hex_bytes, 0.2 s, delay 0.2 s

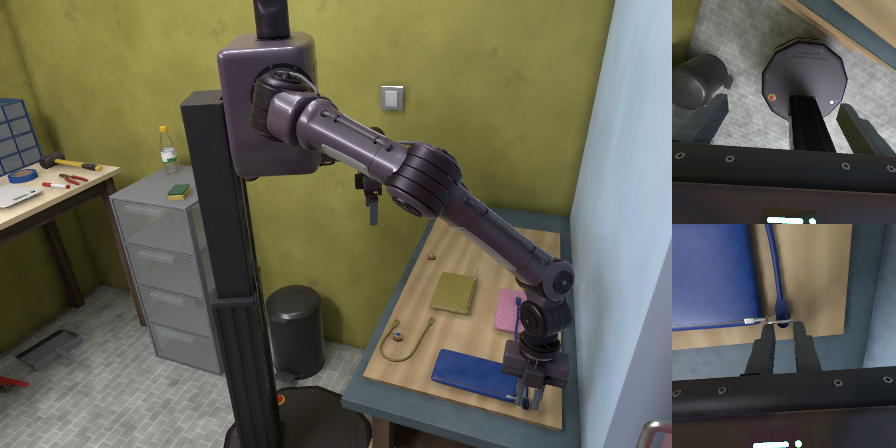R 340 751 656, 0 100 0, 92 0 -40, 18. L 75 608 1221, 0 100 0, 4 0 -100, 110. Base. Camera 1650, -2 47 88, 100 4 0

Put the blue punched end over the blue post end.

7F880382A800800800D6D800800800800800800000800800800
